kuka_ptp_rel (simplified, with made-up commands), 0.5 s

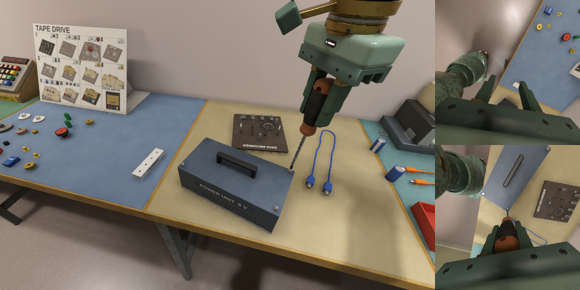R joints 143 37 -105 103 -95 114 -82, 469 -164 1082, 0 1 -100, 96 28 0, 32. L joints 146 64 -99 101 -129 153 -113, 438 361 1124, 0 0 -100, 100 0 0, 50. Torso joints 217. Base. Head 0 43. Camera 203 0 1255, 73 0 -68, 0 -100 0

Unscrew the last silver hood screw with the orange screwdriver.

R: PTP_REL {A1 -0.17, A2 0.19, A3 0.58, A4 0.36, A5 -0.49, A6 0.35, A7 57.80}
R: GRIP(0.3)
L: PTP_REL {A1 0.21, A2 0.00, A3 -0.07, A4 0.00, A5 -0.04, A6 0.15, A7 -0.10}
